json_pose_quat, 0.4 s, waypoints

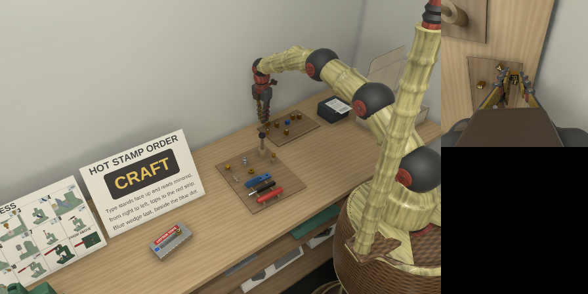R 827 110 85, 0 -1 -100, 93 36 0, 19. Base. Camera -419 681 1113, 72 -20 -66, -34 -94 -9
{"arm": {"position": [0.827, 0.110, 0.085], "rotation": [0.002, 0.564, 0.826, -0.004], "gripper": 0.019}, "base": [0.000, 0.000, 0.000]}

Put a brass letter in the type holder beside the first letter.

{"arm": {"position": [0.780, 0.168, 0.176], "rotation": [0.004, 0.565, 0.825, 0.002], "gripper": 0.000}}
